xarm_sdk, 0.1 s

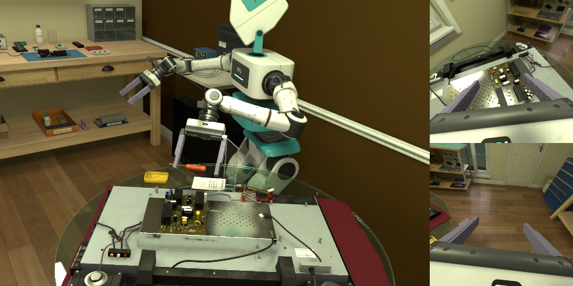R 648 -155 267, 81 11 -57, 13 -99 0, 128. L 527 586 261, 38 59 -71, 84 -54 0, 128. Base. Camera 885 1684 888, -32 -85 -42, -94 33 6
right.set_servo_cartesian([648.4, -155.0, 266.7, 179.9, -55.1, 7.7])
right.set_gripper_position(850)
left.set_servo_cartesian([526.7, 586.0, 260.6, 179.8, -44.8, 57.4])
left.set_gripper_position(850)
base.move(0.0, 0.0, 0.0)

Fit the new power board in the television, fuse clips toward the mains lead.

right.set_servo_cartesian([648.2, -157.1, 266.7, 180.1, -55.2, 7.6])
left.set_servo_cartesian([527.7, 584.9, 260.6, 180.0, -44.9, 57.4])
base.move(0.0, 0.0, 1.4)
